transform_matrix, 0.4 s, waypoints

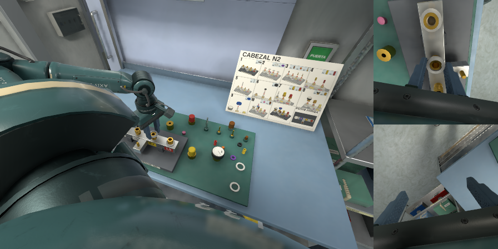R 358 -214 330, 0 0 -100, 0 100 0, 110. L 262 440 109, -1 0 -100, -99 -14 1, 33. Base. Head 47 46. Camera 84 59 563, 47 51 -72, 73 -68 0
right matrix: -1.000 0.000 0.000 0.358 0.000 1.000 0.001 -0.214 0.000 0.001 -1.000 0.330; gripper: 0.110
left matrix: 0.138 -0.990 -0.009 0.262 -0.990 -0.138 0.004 0.440 -0.005 0.008 -1.000 0.109; gripper: 0.033
base: 0.000 0.000 0.000
head: 0.823 0.799

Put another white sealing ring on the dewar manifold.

left matrix: 0.138 -0.990 -0.009 0.262 -0.990 -0.138 0.004 0.440 -0.005 0.008 -1.000 0.100; gripper: 0.023
